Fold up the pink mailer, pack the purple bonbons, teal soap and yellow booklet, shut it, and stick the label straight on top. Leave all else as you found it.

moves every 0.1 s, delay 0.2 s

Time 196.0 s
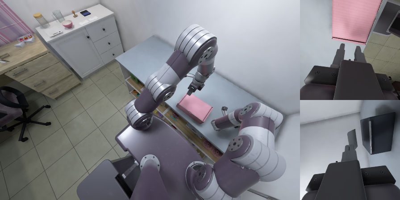C564 R660659300595508529493600496000e598586275 L572655341500600500433500426030e531546316

R456494521495462501500
R456495520496462501500
R455496519496462502500
R453497518495462501500
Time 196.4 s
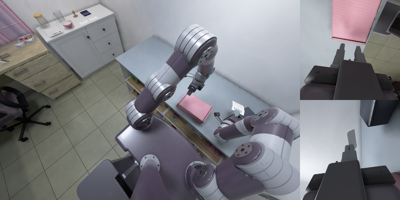C563 R643656309569513572496599486000e603580266 L572655342500600500433500426030e531546316

R452499516495462501500
R453500514495461501500
R453503513495461501500
R453505512495462501500 L501502498
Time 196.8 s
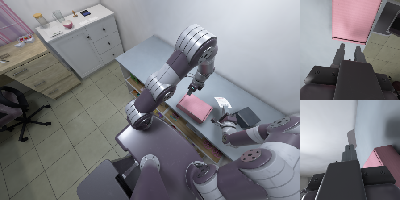C563 R624655316524519595504598479000e607576258 L572655342500600500433500426030e531546317

R453507511495462501500 L512515490
R455508509495463501500 L523530481
R463512506495469500500 L523537480
R473515503496477500500 L517536485
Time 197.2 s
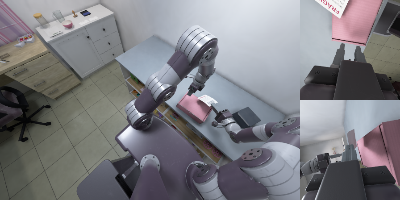C563 R605657322472526592515596477000e609575259 L574657340500600500433500426030e533548316

R485516501498487500500 L508532491
R496516498 L502528496
R502516496500499500500 L500520499
R503516495 L499513500
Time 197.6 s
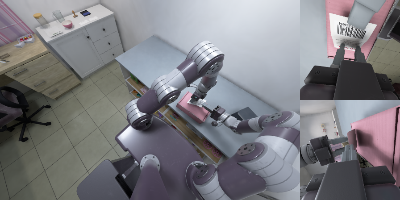C564 R594664323443531576522595478000e609581265 L581672334499600500433500426030e543558316

R503516496 L499506500
R503515497500500500512
hold
hold
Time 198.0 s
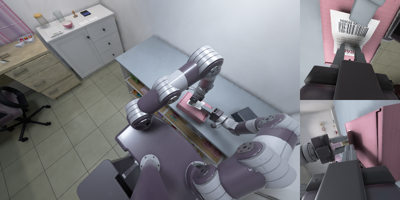C563 R595670322442530576522595479000e612588265 L581678334500600500433500426030e546562318

R499498501
R500498499
R505497494
R511496489
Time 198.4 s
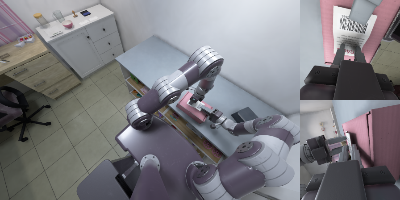C563 R596673322442530575522595479012e613590265 L582678334500600500433501426029e546562317

R514496487
R515494486500500500506 L500501499
R521486477 L503496496
R528477466500500500506 L508490491
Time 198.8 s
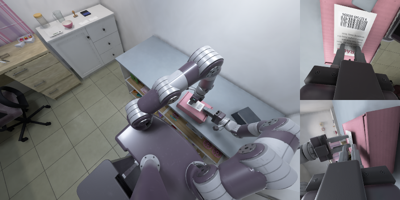C563 R600672318442530575522595479012e615589262 L581678334500600501433501426029e546562317

R531472460 L515491485
R532470459500500500506 L518496482
R532471459 L512505487
R530473462 L505510496
